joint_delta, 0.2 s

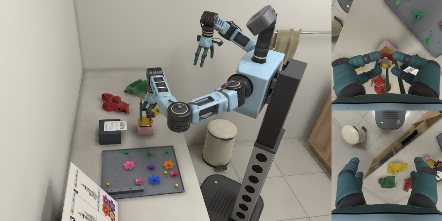R joints 98 24 -63 110 109 -115 2, 345 -51 1189, 0 0 -100, 0 100 0, 112, tips 19 -66 131, 19 66 131, -19 66 131, -19 -66 131. L joints 75 69 -74 113 -94 94 124, 436 294 997, 0 0 -100, 16 99 0, 17, tips 19 17 109, 19 -17 109, -19 -17 109, -19 17 109. Torso joints 734. Base. Camera -180 1256 1855, 40 -70 -59, -85 -53 6

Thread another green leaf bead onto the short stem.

R500499500500500500500500 L500537508488510501420499t500500500i500500500m500500501r500500500 B500500500
